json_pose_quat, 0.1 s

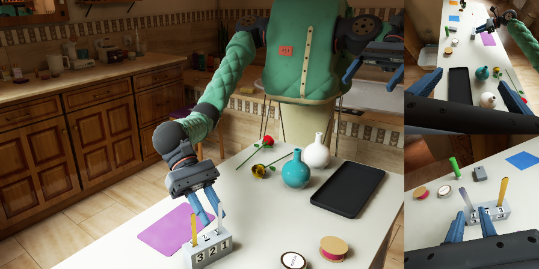R 1072 124 77, 35 74 -58, 91 -42 1, 28. L 639 338 286, 72 -32 -61, -43 -90 -4, 110. Camera 1545 416 511, -77 -50 -40, -53 85 -4
{"right": {"position": [1.072, 0.124, 0.077], "rotation": [0.245, -0.748, -0.477, -0.390], "gripper": 0.028}, "left": {"position": [0.639, 0.338, 0.286], "rotation": [0.079, 0.873, -0.209, 0.433], "gripper": 0.110}}

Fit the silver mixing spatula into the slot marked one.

{"right": {"position": [1.061, 0.098, 0.095], "rotation": [0.246, -0.748, -0.477, -0.390]}, "left": {"position": [0.639, 0.337, 0.286], "rotation": [0.078, 0.873, -0.209, 0.433]}}
